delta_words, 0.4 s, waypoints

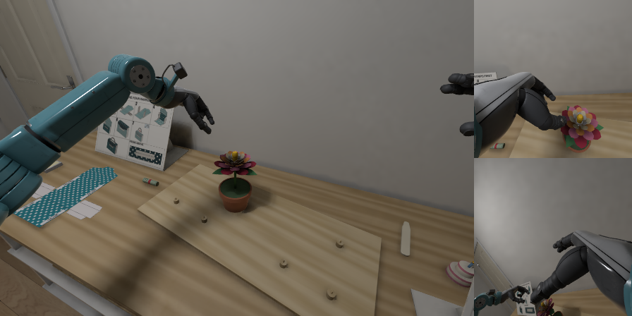R 299 92 275, -88 3 47, 45 -23 86, 96, tips 15 -12 123, 21 106 124, 4 106 125. L -76 241 540, 58 82 -4, -6 -1 -100, 26, tips 15 -19 125, 15 -75 126, 7 -44 74. Base. Camera 549, 0 54 84, 100 0 0

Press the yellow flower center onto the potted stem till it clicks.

R right 0 L left 4 up 5 tipaway 0 open 1t500500500i500500500m500500500 B500500500
